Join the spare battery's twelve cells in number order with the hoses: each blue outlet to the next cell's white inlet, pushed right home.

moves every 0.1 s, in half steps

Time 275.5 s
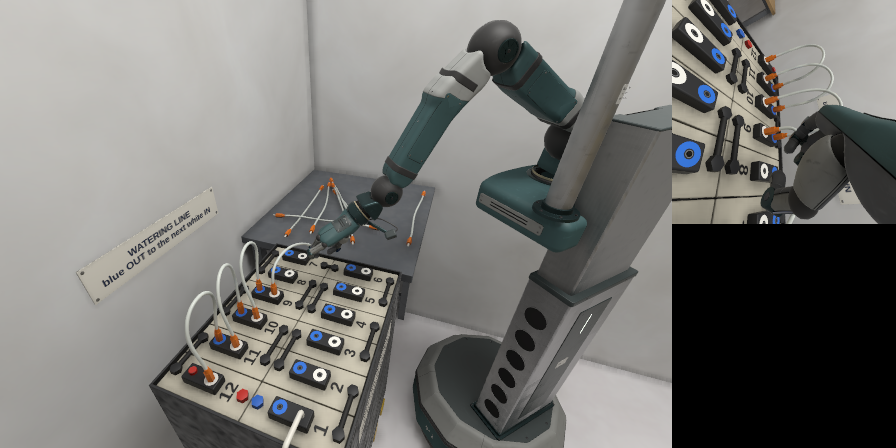C532 R492626417463590524420482443016t517526606i517569607m506544575e580510433

R544486553477528488500
R540490556479530489500
R537492557479530489500
R532496558479530489500
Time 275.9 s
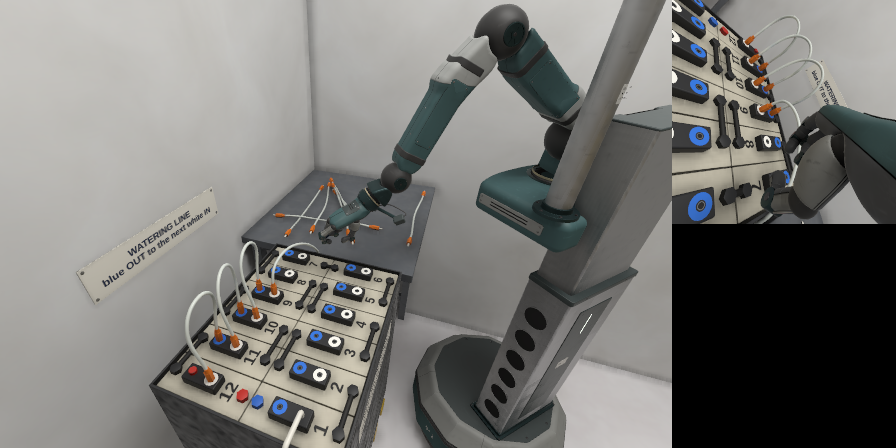C532 R501624427475596516408482464016t517526606i517569607m506544575e584503438

R527502560481530490500
R523506563481532490500
R521508562480532491500
R518508562481532492500
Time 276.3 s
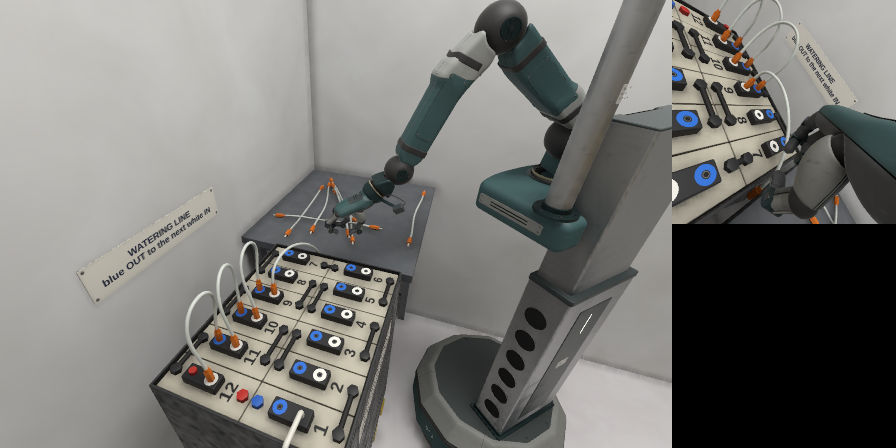C532 R506625439484599506402485488016t517526606i517569607m506544575e586501444

R518510562481532492500
R518508560483532493500
R518506555483530493500
R519502549487526495500
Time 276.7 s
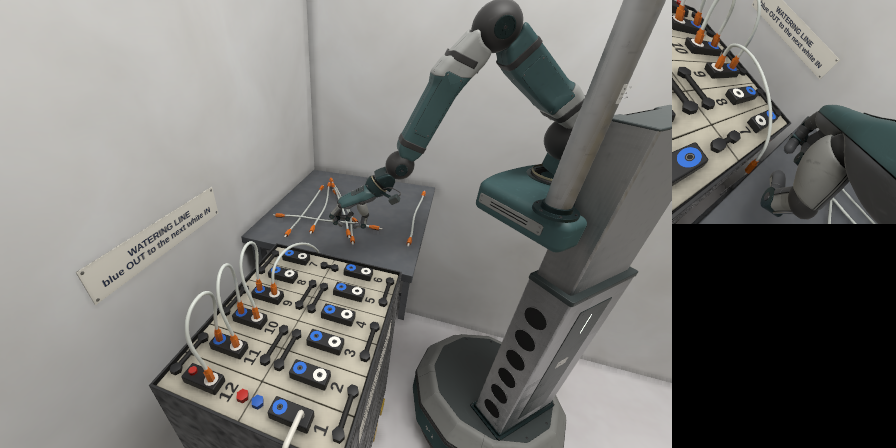C532 R510627450489599496401490511016t517526606i517569607m506544575e586500449

R519500540490520497500
R515498526494512499500
R508498514498506499500
hold
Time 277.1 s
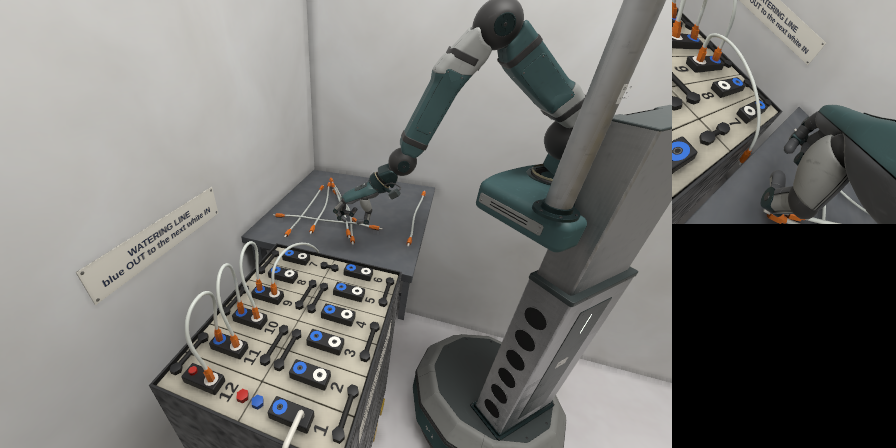C532 R512626454490599493402491519016t517526606i517569607m506544575e588499452

R502500501500500500500
R500500500
R497504501497504501500t500499500
R495512502491510500500
R491518504485518499500
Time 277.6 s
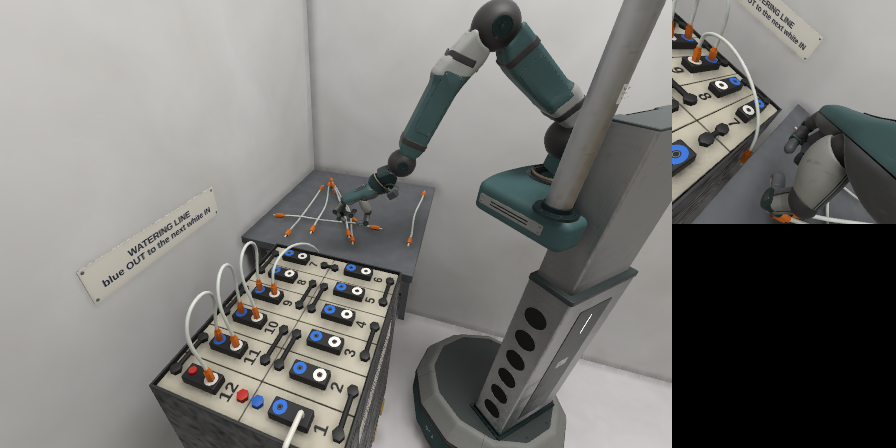C532 R511628454489599490403492524016t517525606i517569607m506544575e587500452

R489524508479524500500
R489528508477528501500
R491530509475530500500
R490530510474532502500
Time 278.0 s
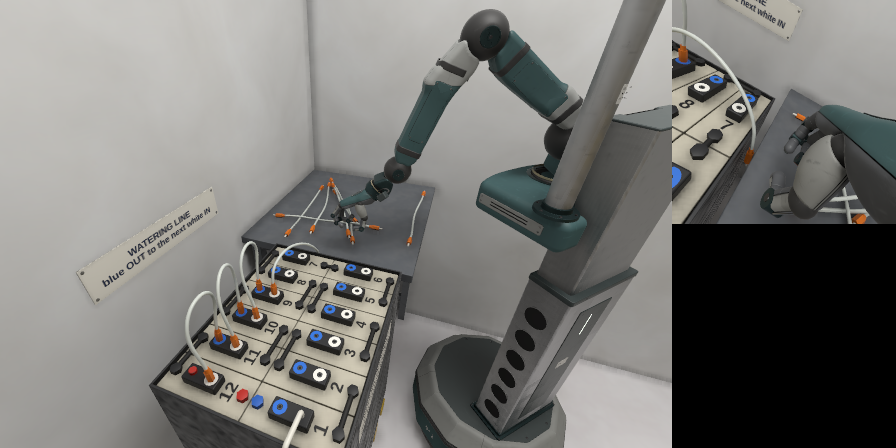C532 R509634455486596476410498544016t517525606i517569607m506544575e583505454

R490528510476532503500
R491530509474532502500
R491530509475530500500
R490530510477530501500
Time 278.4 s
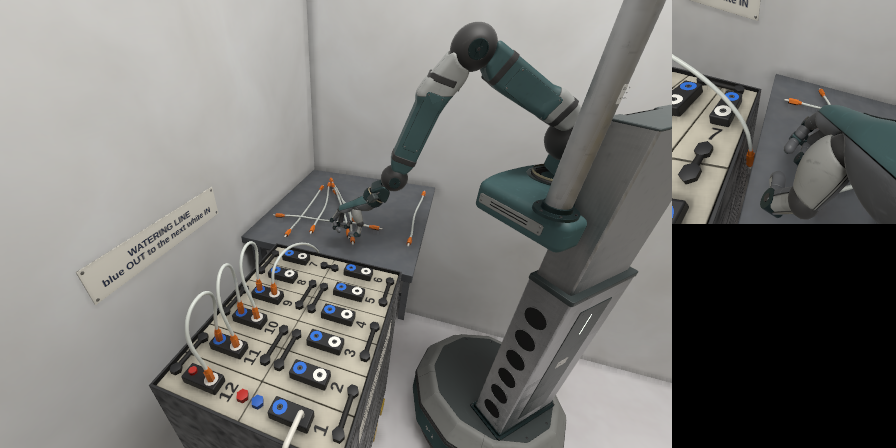C532 R506640456478590463423507563016t517525606i517569607m506544575e578510455

R490530510476530503500
R489530508474532502500
R486530504474532502500
R485530503474530502500
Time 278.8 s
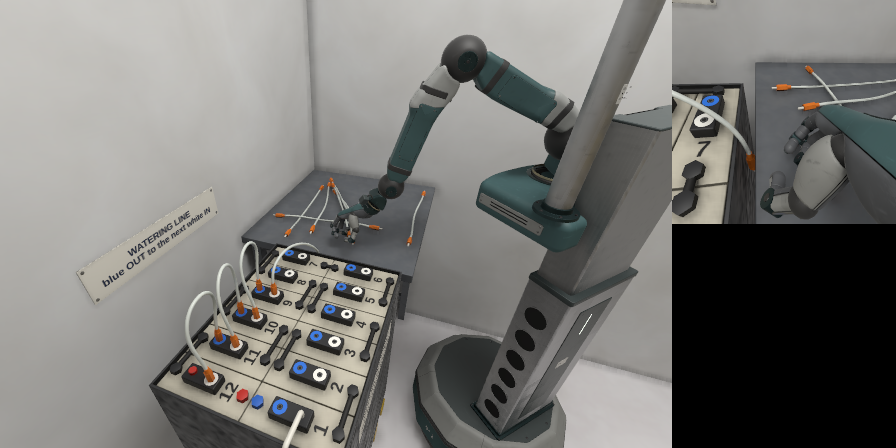C532 R503646457467582453438519576016t517525606i517569607m506544575e575516456

R482528499474530502500
R481522497477528501500
R483516493479524500500
R485512494484518500500
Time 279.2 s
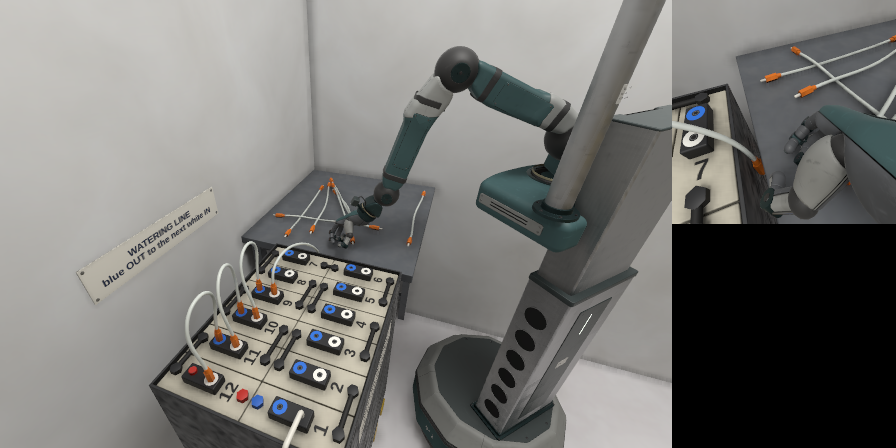C532 R499650456458574448453532582016t517525606i517569607m506544575e572522456

R489508494488512501500
R493504496495506502500
R499500497497502501500
hold
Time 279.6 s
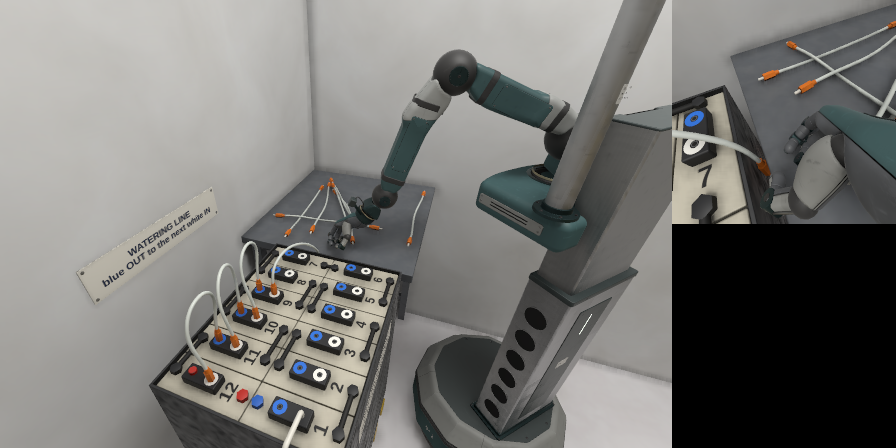C532 R498650455455572447456535583016t517525606i517569607m506544575e571524455

hold
hold
R486514497
R471526495500498500500
R459534491
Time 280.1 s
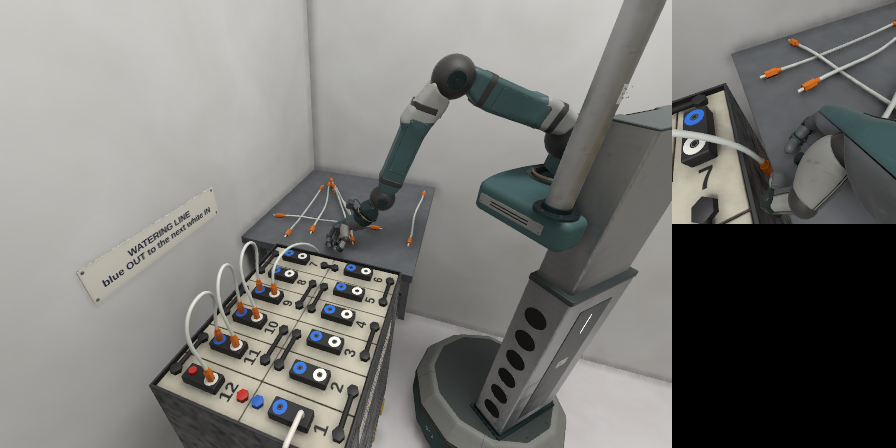C532 R495653454456572446456535583016t517525606i517569607m506544575e569527455

R458534489500496500500
R464528487
R468530480498496499500i499505502
R470532475i498507503
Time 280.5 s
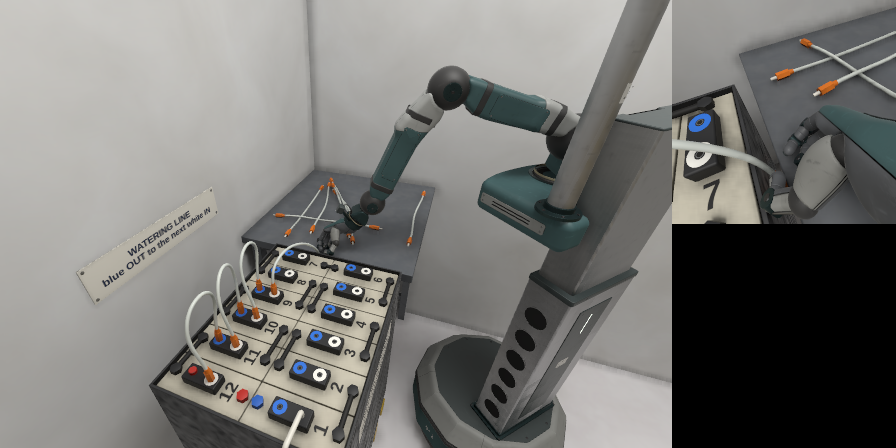C532 R488655454456572446454533582013t517525606i519563605m506542573e567532455

R478532470i498509504
Ri497510505
R487532470t504499501i497511505
R488532471i497512505m501502502
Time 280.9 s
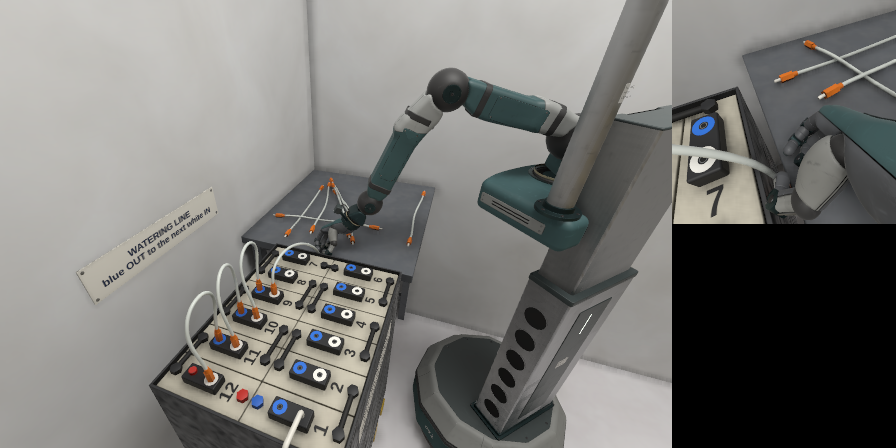C532 R487655454456572446453532582011t513527605i518564606m506543573e567533455

R488534471496500495500t507496502i497513505
Rm500502502
Rt507500502i499501503m500501500
Rt506500502i500497501m500500499
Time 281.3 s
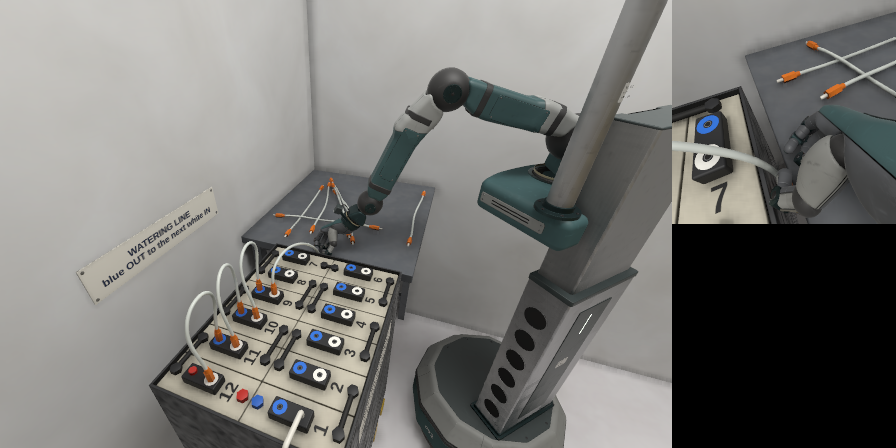C532 R487655453456572446452532582010t512532605i518569608m506544575e567533454

R489536478m500499499
R490530481497502494500t506500502i500496500
R492524482t506499502i499496500
R492522485t506498503i500496501
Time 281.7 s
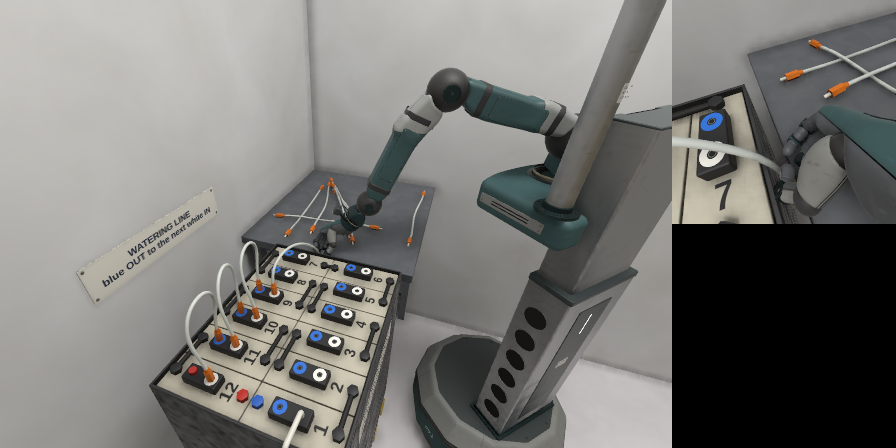C532 R486655452457572445451533581000t511538603i518563607m506543574e567533453

Rt506497503i500496501
R493522492t506497504i500496501
Rt506497504i500495500
Rt506499504i500495500
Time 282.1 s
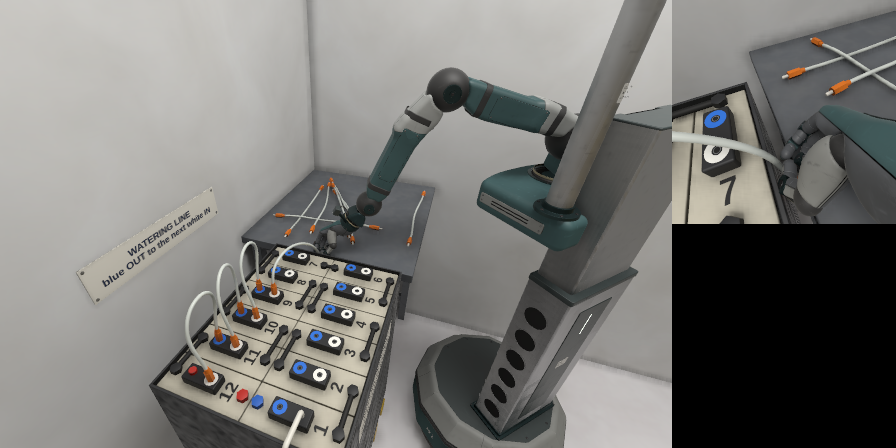C532 R486655450458572445452533581000t511543603i518558608m506543574e567533453

R493512496t506500504i500495500
R493498496t506501504i501495500
R492474498499500497500t506501503i501495499
R492450502504496497500t506501502i501494498
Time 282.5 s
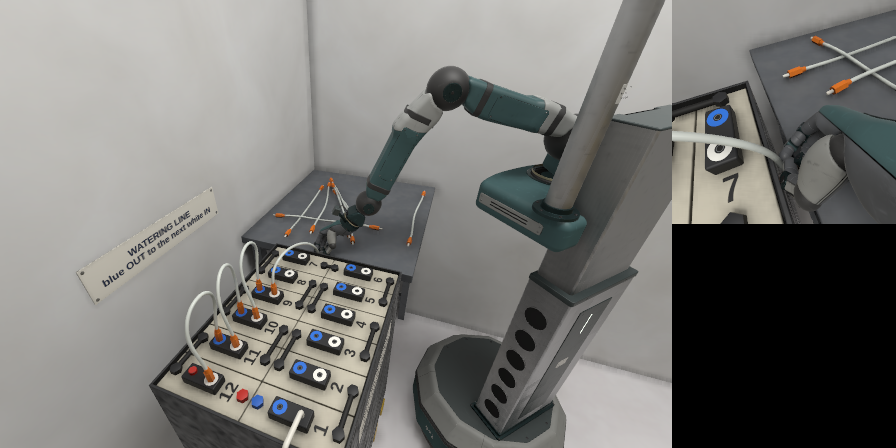C532 R486654450459573445452534581000t511548605i519556610m506543574e567531452

R487444507511488497500i501493498
R487458511518478492500t506500501
R486474517522472489500i501494498
R486478517522470489500t504504498i500496497
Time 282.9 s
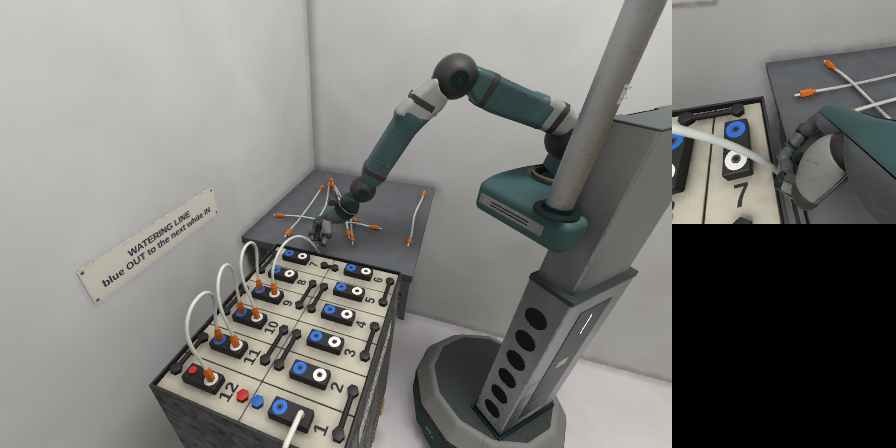C532 R484645451470580448442528577000t514544607i519553610m506543574e570525453

R488480514522470489500t504508496i501493495m500500497
R488480509522468489500t505511494i502490493
R486482508520468488500t504499499i501499498m500500497
R485482506518468487500m500500499
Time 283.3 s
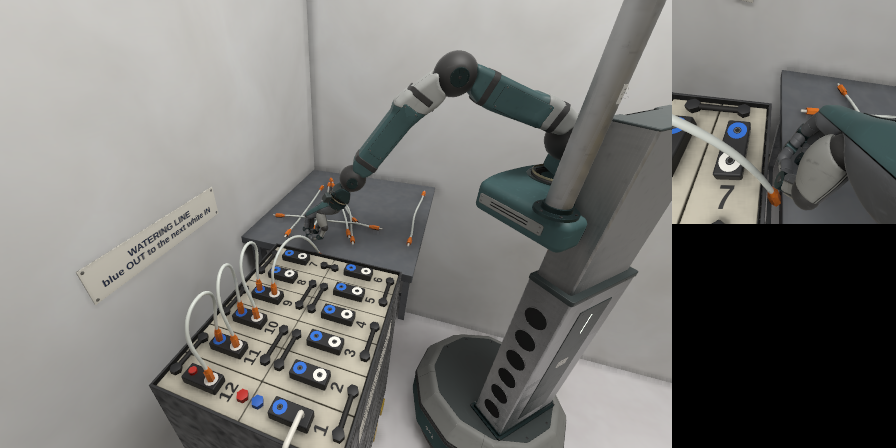C532 R482642454487589457428522566000t514545607i519553609m506543571e570524454

R486484504518468487500m500500501
R487484502517468486500t503501499i501497498m500500501
R489492503516468484500m500500499
R489500503516468484500m500500497
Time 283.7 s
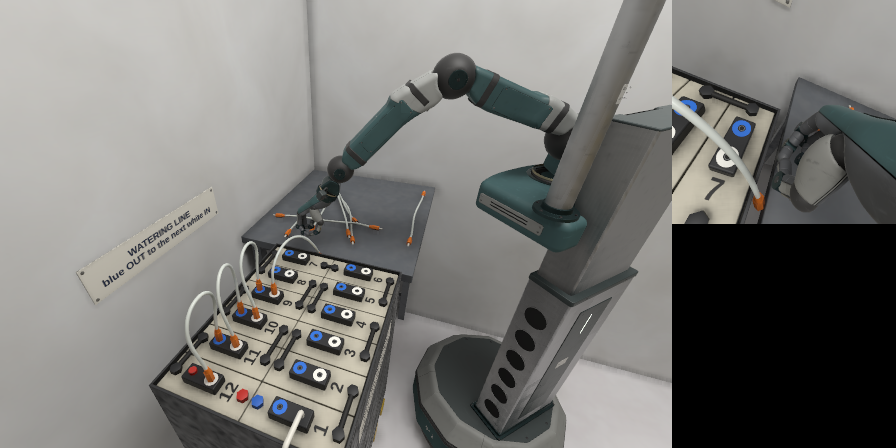C532 R480639455506594467417523551000t516543606i520553608m506543572e570526454

R494520503511476488500t502501499
R497534501506486494500i500498499
R502536501m500500499
R502526501i500499499
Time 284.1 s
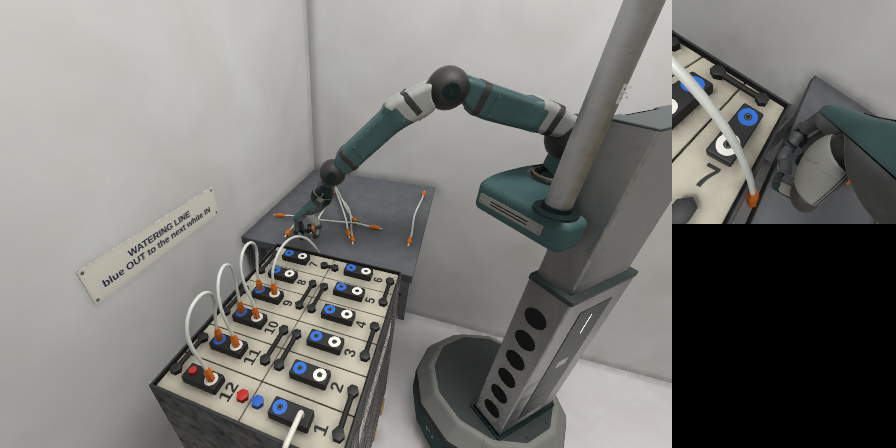C532 R480644456515595473413526542000t516542606i520553608m506543569e567532454

R502514501
Rt501501499
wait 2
Rt501499500i500500499
Rt500489504i500509501m500500502
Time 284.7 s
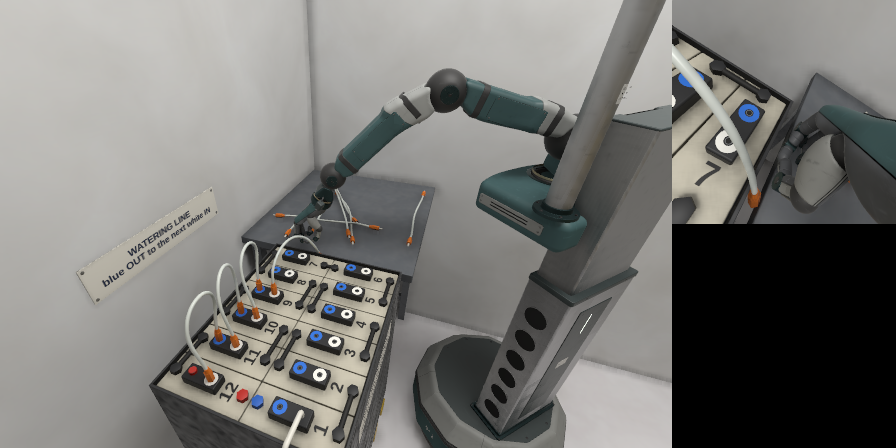C532 R480646456515595473413525542000t516542605i520553608m507544568e567533454

R502494505t499478503i499522501m500500504
R504486514500502500500t499474502i496526501m500500506
R505472523500504500500t499481500
R508460532500506500500t500490499i497509499
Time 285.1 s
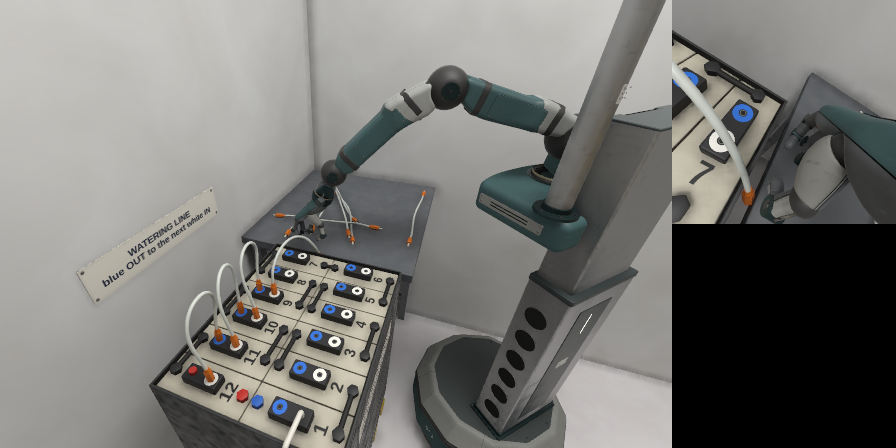C532 R480644457515595473413525543024t515520609i518575609m507543573e568531455

R508456536500508500500
R508458536500508500500i500500499
R506466531
R505476521500504500500
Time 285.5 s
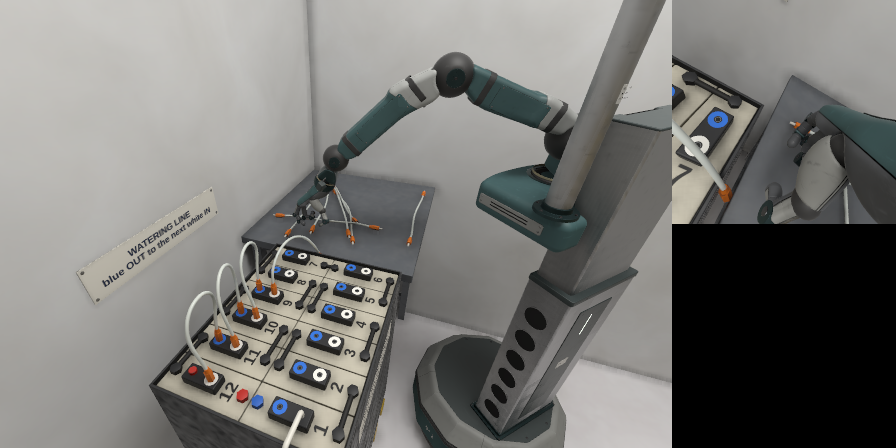C532 R482635465513595472416525547033t515514608i516580608m506543575e571525458

R503488511t500501500i499499500
hold
hold
hold
hold
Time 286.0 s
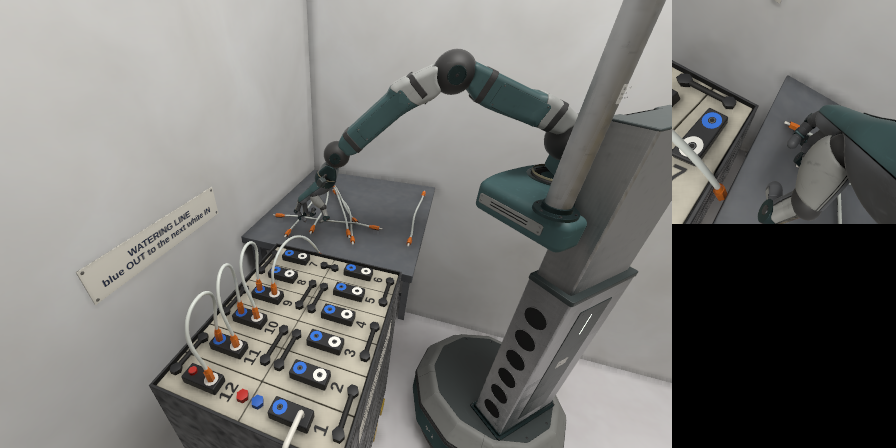C532 R482634466512595472416525548031t515515608i516579608m506543575e571523459

R497482505t501504499i501494500
R497464510t501505500i500499500
R494444515501502503500t500503500i500497499m500500498
R494434519500504504500t501505499i501494499m499500500
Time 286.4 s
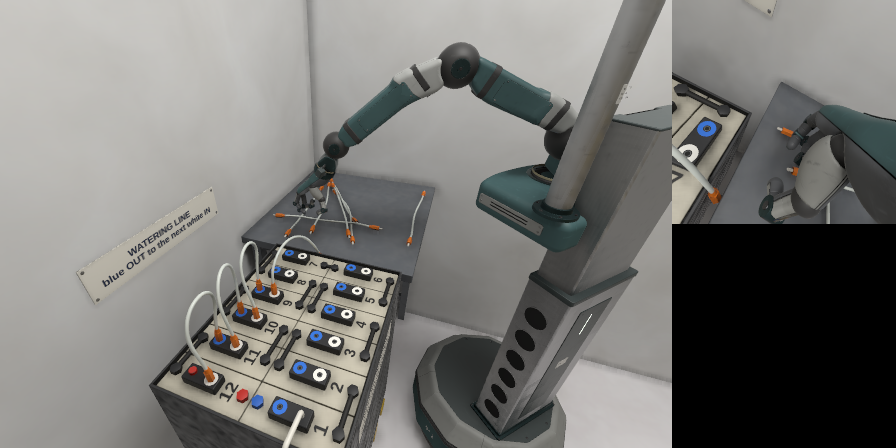C532 R481625469511595472416524549026t516519608i516576608m506544574e573520459

R494432519500504504500i501495500
R498438517501504503500i501495500m500500501
R502460508i500497500
R508484502499500502500t500501500
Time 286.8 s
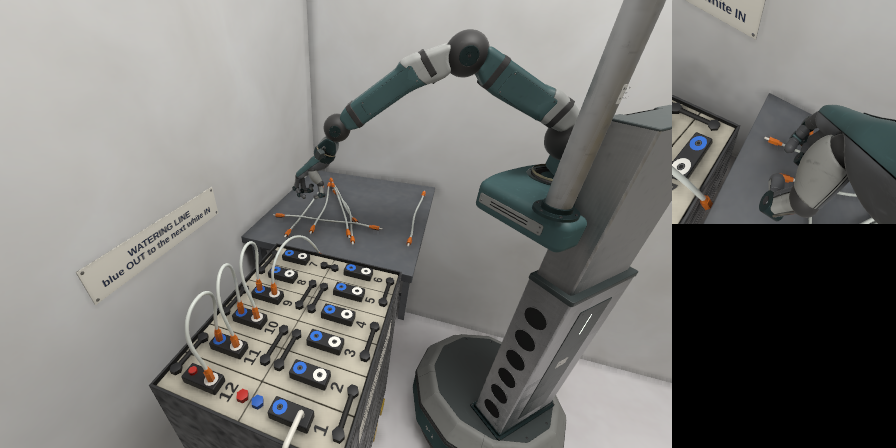C532 R481615471508596472417522551019t517523606i517570608m506543574e577514460

Rt500501500
R503500499500500500500i500498499m500500499
Rt500504498i501494498m500500497
Rt500501500i500499500m500500499
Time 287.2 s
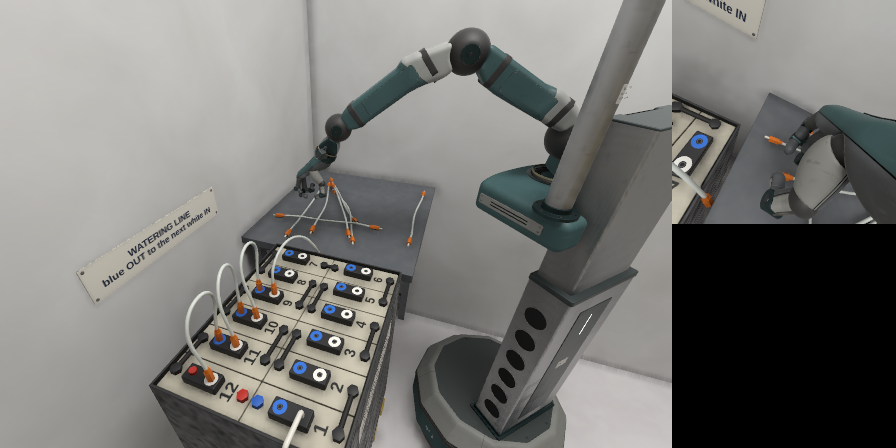C532 R481615471508596472417522551015t517525606i518566606m506543573e577513460

R501502498499502502500t500502500i500498500
R506512494496506503500i500501500
R510524490493514501500t500500501i500502500m500500501
R519538485488522501500t500499500i499503501m500500501
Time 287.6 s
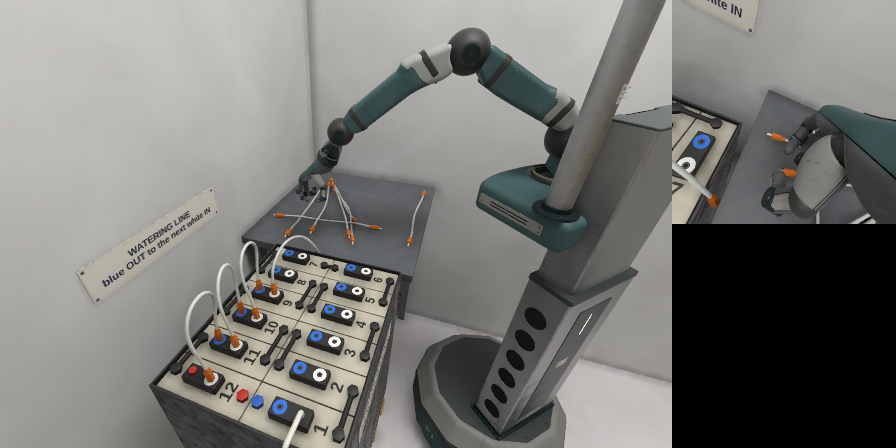C532 R483618470505595468420523556014t517526606i517567607m506543574e577513460

R524544481485528503500
R528550481485530503500t500499500
R528548481485530503500
R528550481485530503500
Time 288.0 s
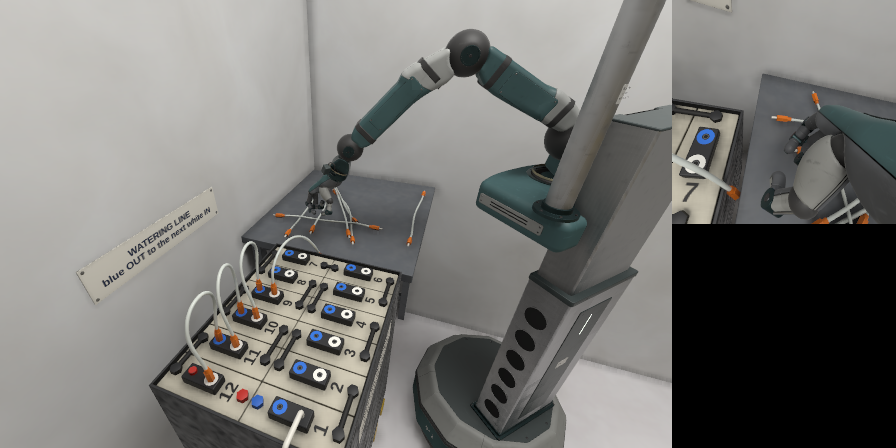C532 R488628465496591458433528568016t517525606i517569608m506543574e577514459

R529550480484532505500
R529552480482532504500
R528552479483532502500
R524554477483530502500
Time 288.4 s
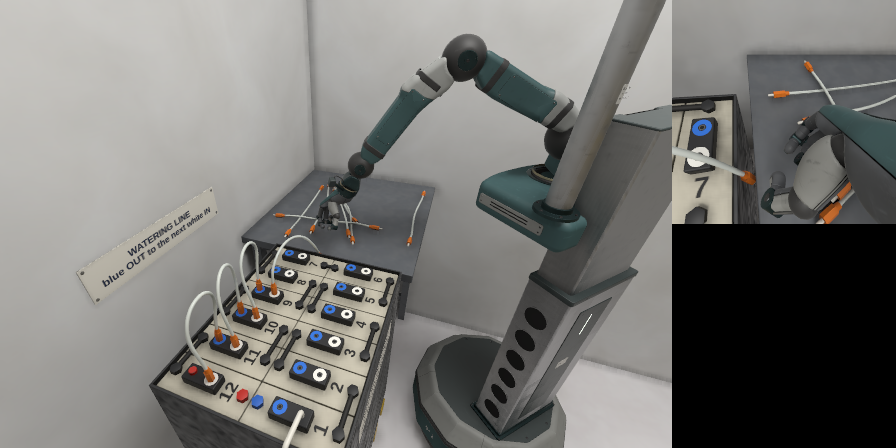C532 R493638460483585450449536578016t517525606i517569608m506543574e575516458

R519554474483530502500
R510546473485526503500
R501536478487522502500
R493524483490514501500
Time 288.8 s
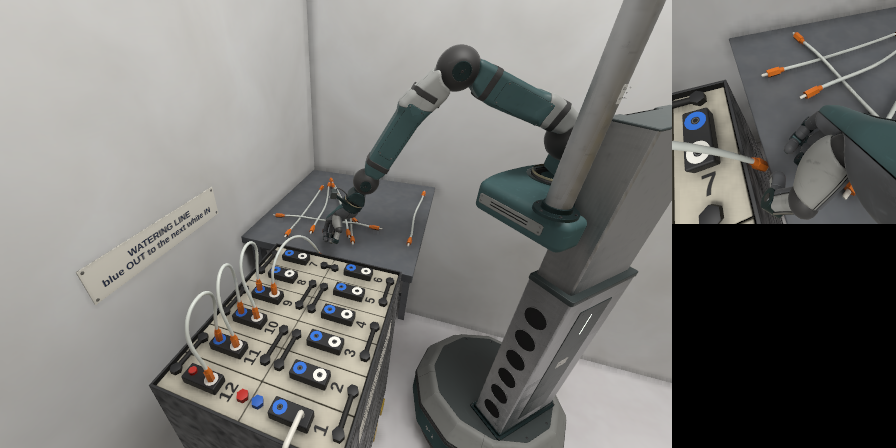C532 R494647455472579445462544582016t517525606i517569608m506543574e572521456

R492516486493508501500
R493506492497504501500
hold
hold
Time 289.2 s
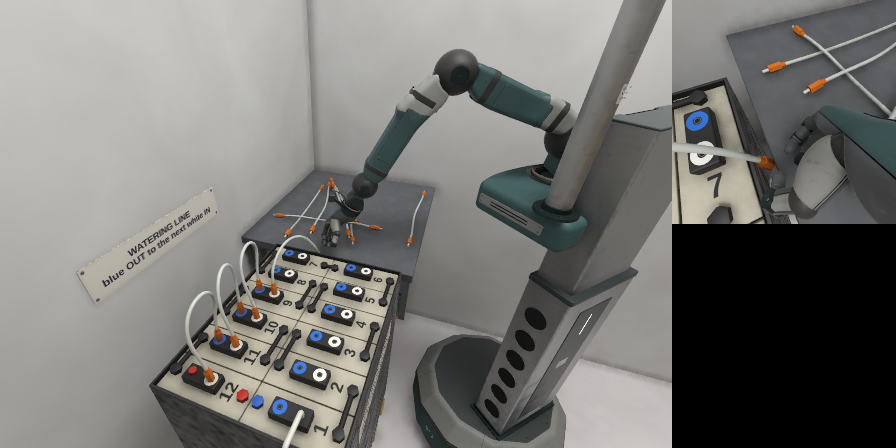C532 R493649454471578444464545582016t517525606i517569608m506543574e571523455

R485504490500498500500
R470506479500496500500
R465510476500494500500
R469510478
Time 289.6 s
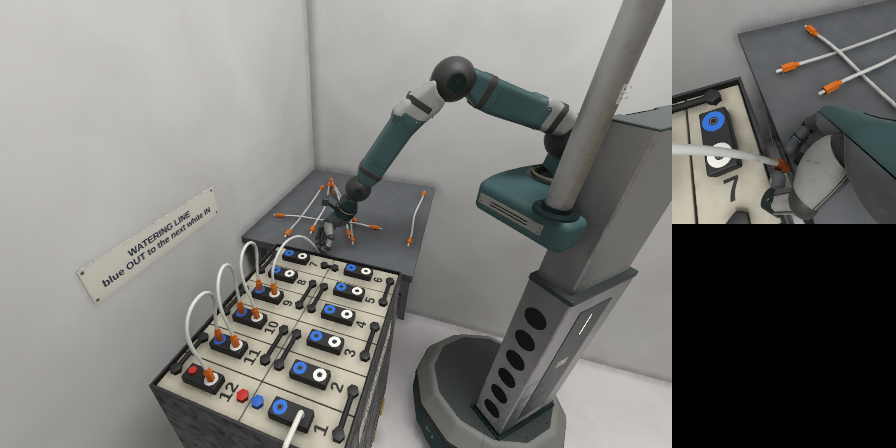C532 R487650450472578444462545581016t517525606i517569608m506543574e569526453

R479508484500496500500
R485504490
hold
hold
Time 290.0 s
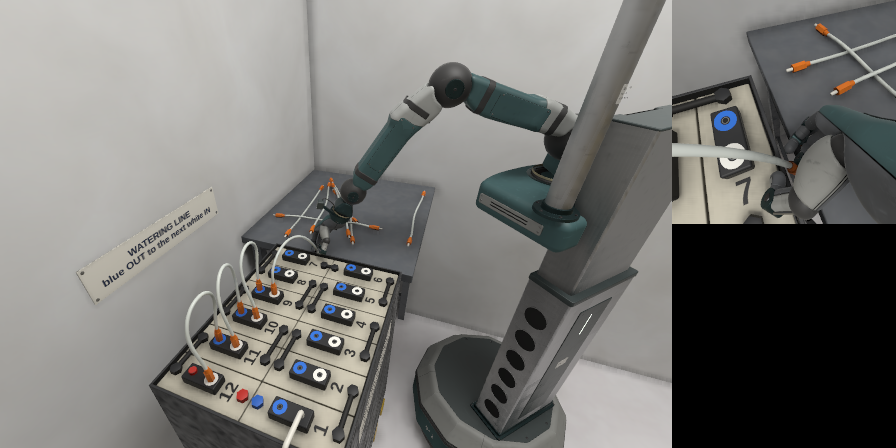C532 R485651448473578443461545580016t517525606i517569608m506543574e568530452

R500500500
hold
Rt501505500i501495500
hold
Ri501495500
Ri500495500
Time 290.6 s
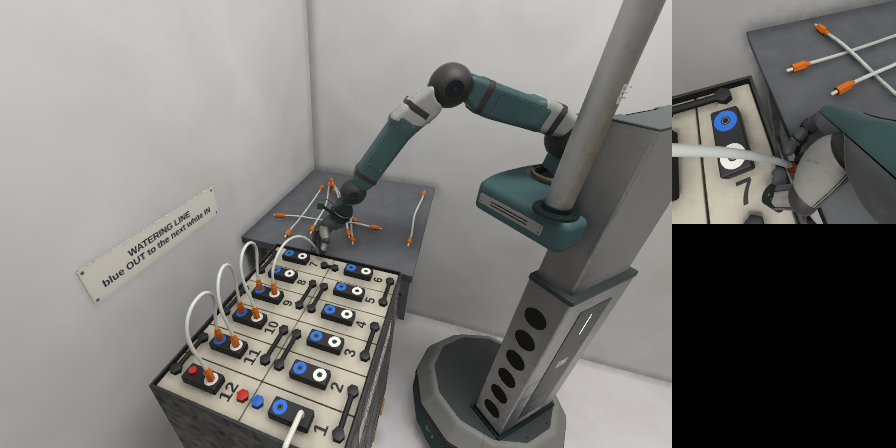C532 R485651448473578443461545580010t518529606i518564608m506543574e568530452

Rt500501500i500495500
Rt500501500i500495500
Rt500503500i501495500
Rt500504500i500499500
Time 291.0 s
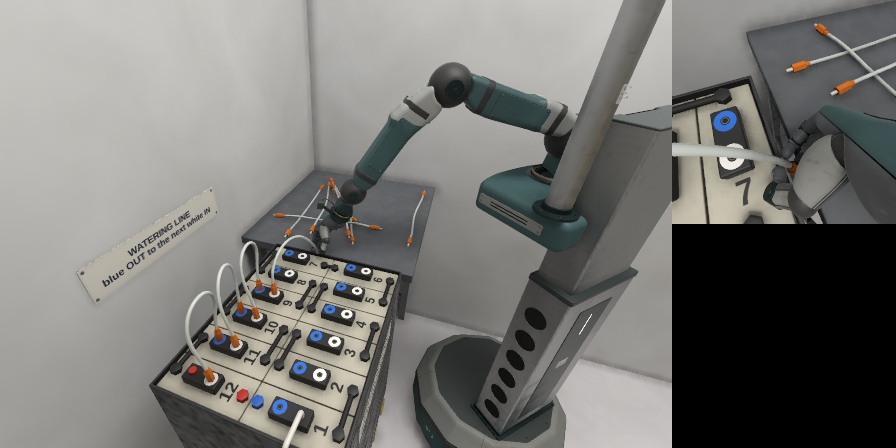C532 R485651448473578443461545580006t518531607i518560608m506543574e568530452

Rt500504500i500500499
Rt500504500
hold
Rt500503500
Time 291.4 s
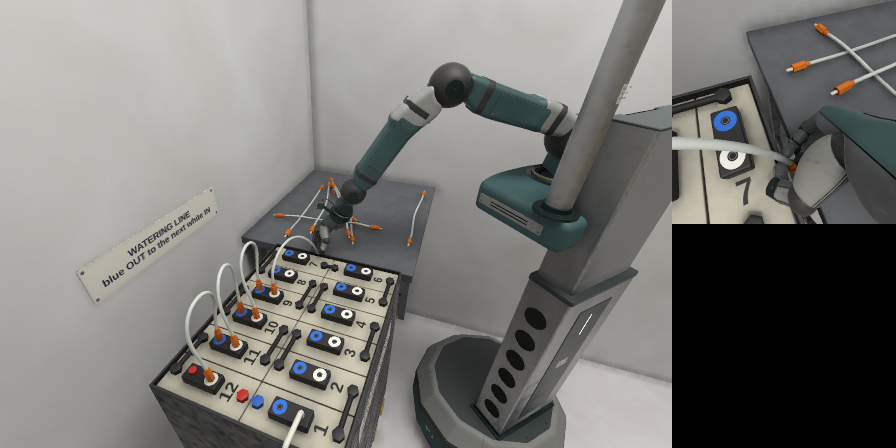C532 R485651448473578443461545580002t518535607i518560608m506543574e568530452

hold
Rt500499498i500498499
Rt500501497i501496498m500500498
R500494500t500502497m500500497
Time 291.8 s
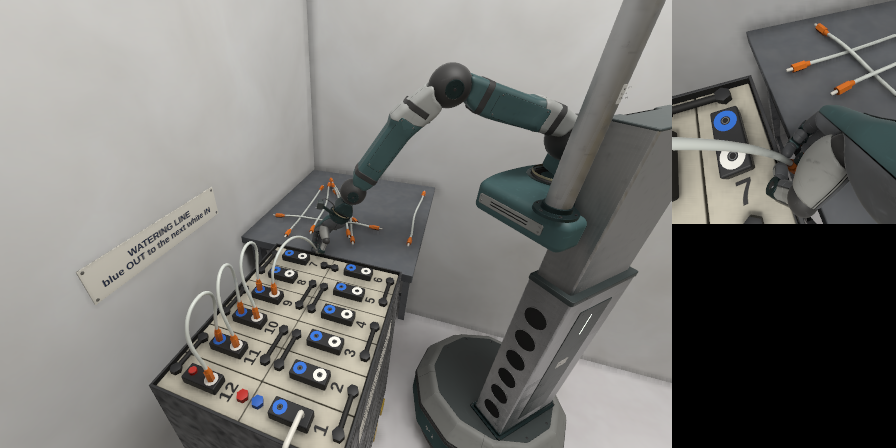C532 R485651448473578443461545580002t518535606i518560607m506543573e568530452

R503488499i501496498m500500497
R501488498t500504498i501495499m500500497
Rt500501500i500498500m500500497
R500500500t500502500i500498500m500500497
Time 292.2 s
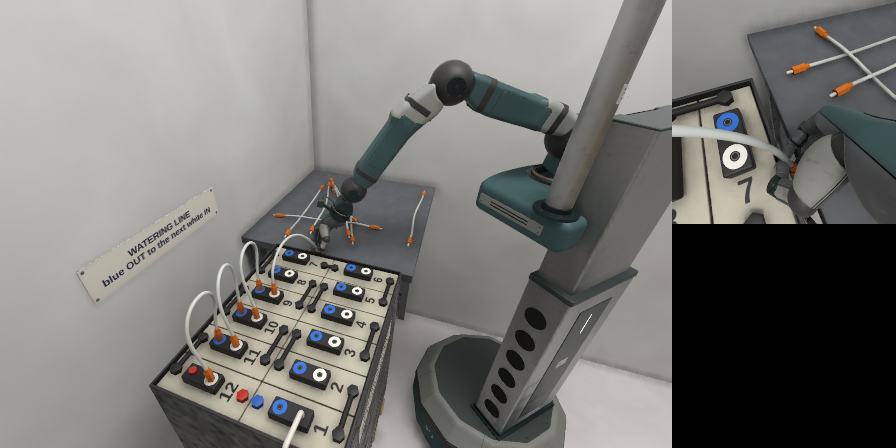C532 R485650448473578443461545580000t518537605i519557607m506543569e568528452

Rt500503499i500497499m500500497
Rt500504498
Rt501505498i501496498m500501498
R500494500i501495498m500501498
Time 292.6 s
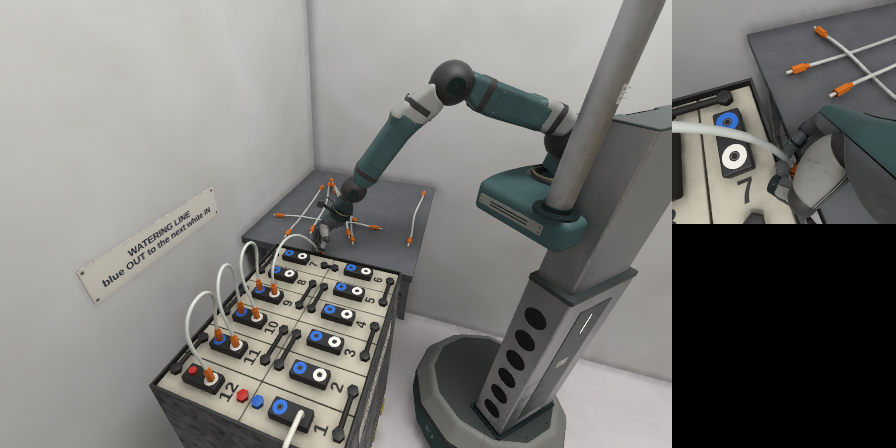C532 R485650448473578443461545580000t518538605i519557607m506544566e568528452

R500482500t500506498
R499466502501498498500t500506497i501494497m500500498
R495452504504492497500t500507497i501494497
R492454507506486497500i501493497m500500498
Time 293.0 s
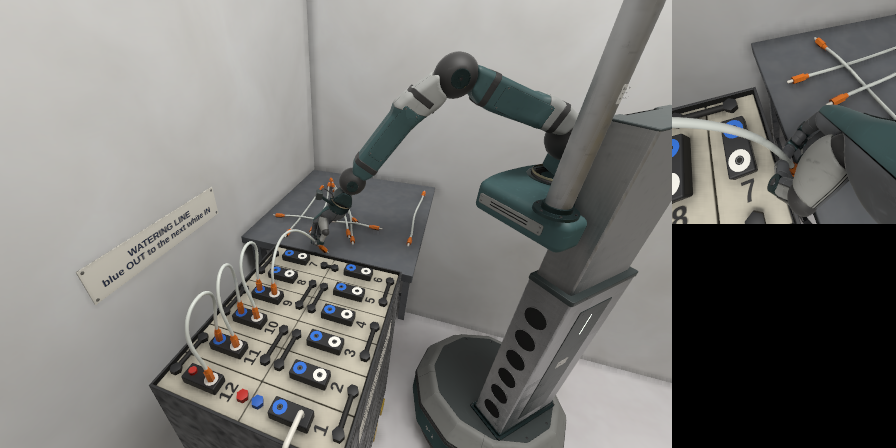C532 R484642449476579444459544580000t518538605i519556607m506544564e570524452

R487468511513476493500
R483482514515470490500m500501499
R481488515515466490500t500507497
R481490515515466490500
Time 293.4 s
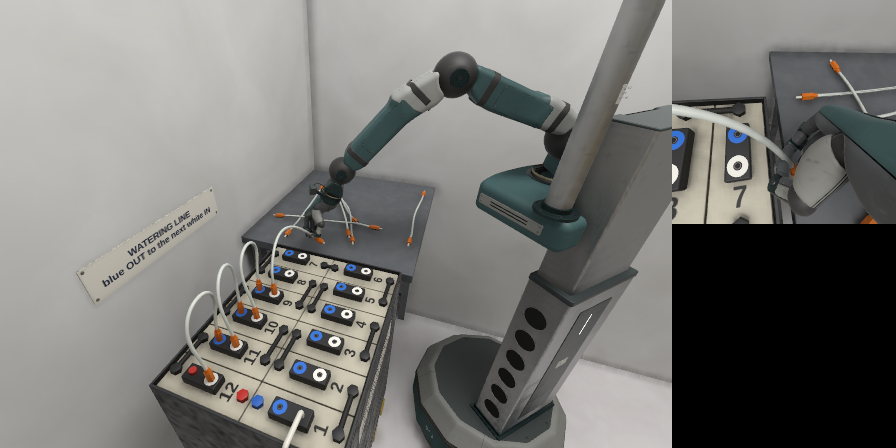C532 R482639452493586449445540574000t518538606i519556607m506545563e570524453

R482490513513466489500
R482492513512466486500
R484492512512466486500
R484492512510466485500
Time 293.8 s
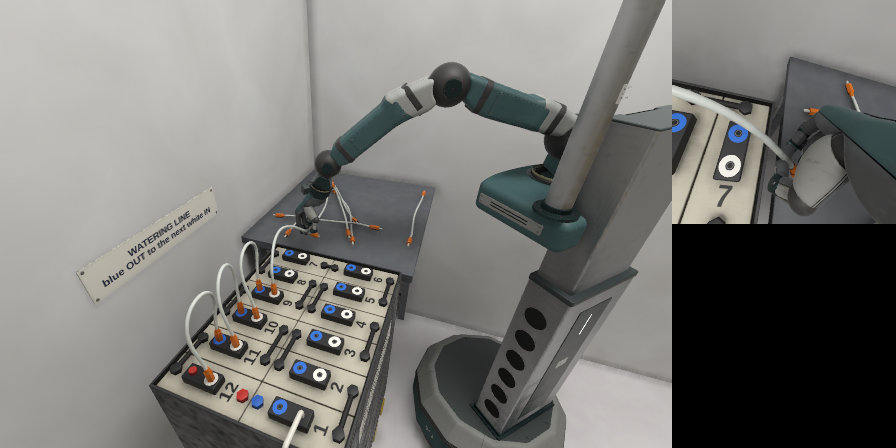C532 R479637455513589457432539562000t518538606i519556607m506545563e568530454

R484494509509468484500
R485502508507468483500
R487514507506470485500
R492526507505476487500
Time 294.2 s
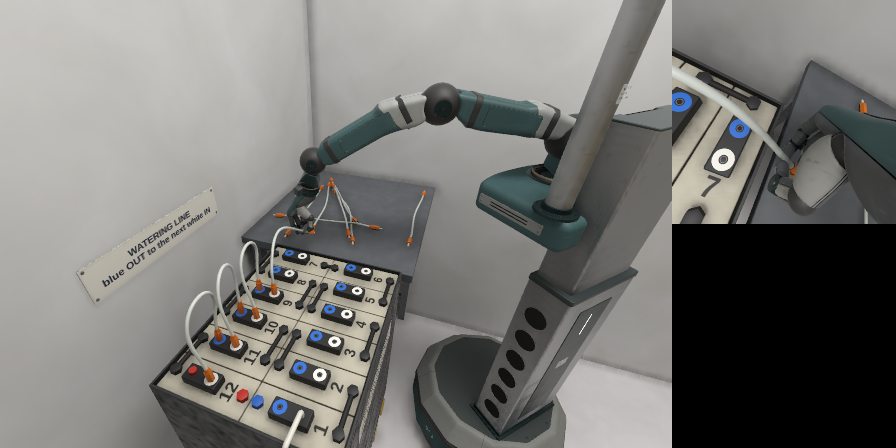C532 R477639457531589466425545548000t518538606i519556607m506545563e565541455

R496538503502486492500
R500538500
R500530500t501508496
R500518500500500500500
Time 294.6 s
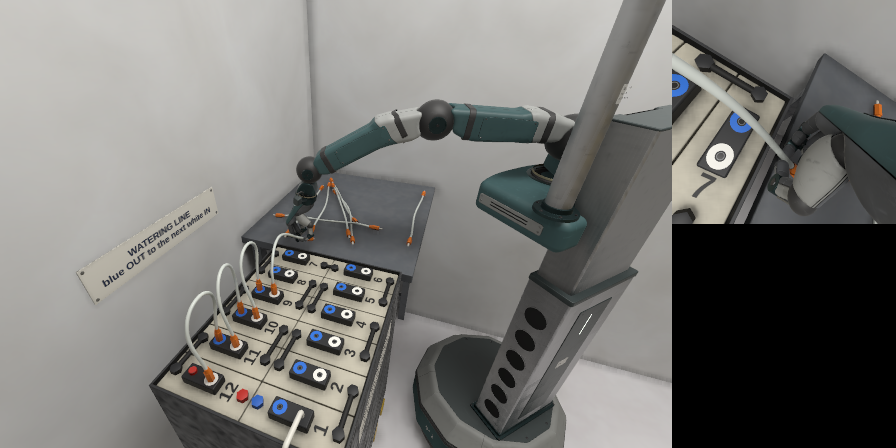C532 R476645457535588468424547545000t518538606i519556607m506545563e563550455

hold
hold
hold
hold
Rt500502499i501499499m500499502
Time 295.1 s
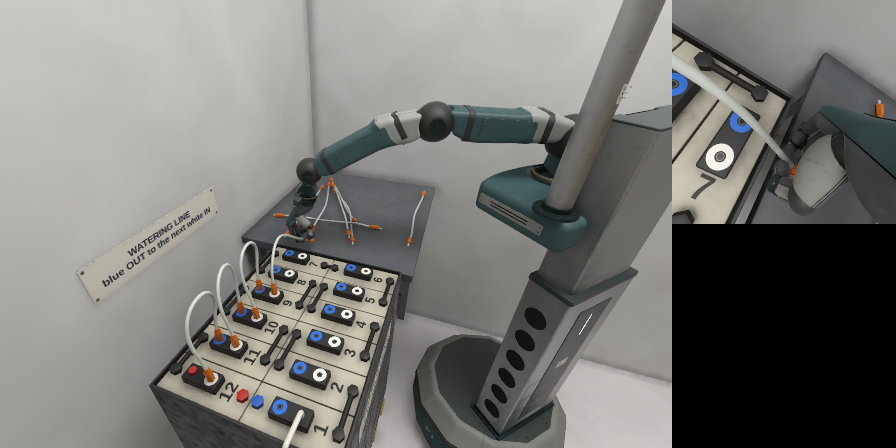C532 R476646457535588468424547545000t518538606i519556607m506545563e563551455

Rt498489502i498511501m500499506
Rt497479502i497521501m500497509
Rt498478503i497522501m500499509
Ri498514500
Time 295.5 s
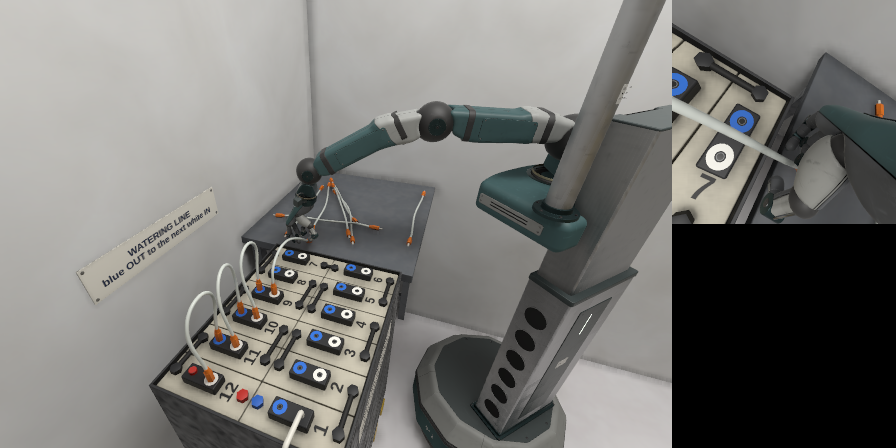C532 R476646457535588468424547545026t516519608i516577608m506543573e563551455

Rt500494500
Rt500498499i500501500
hold
R502494505
R502486513500502500500
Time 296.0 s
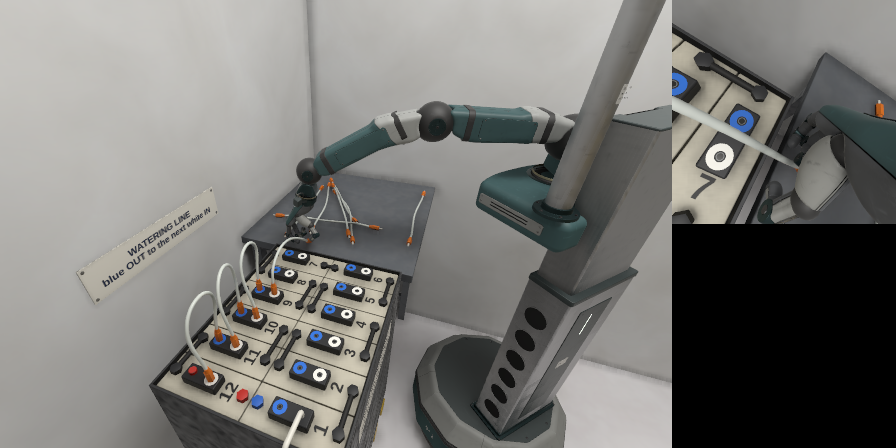C532 R476646457535588468424547545031t516515608i516579608m506543574e563551455

R500472525500504500500
R501462532500506500500
R501456537500506500500
R502458538500506500500
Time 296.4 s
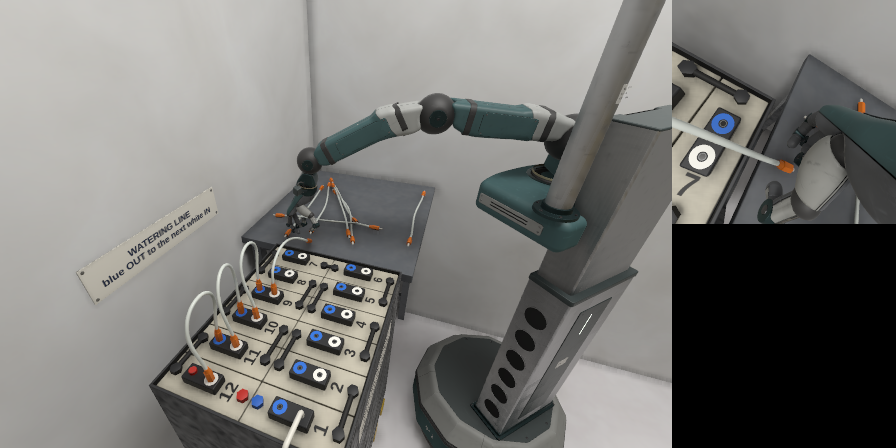C532 R477639463534588467426547548031t516515608i516579608m506543574e564547458

R502464533500504500500
R502476522500504500500
R501486512
hold
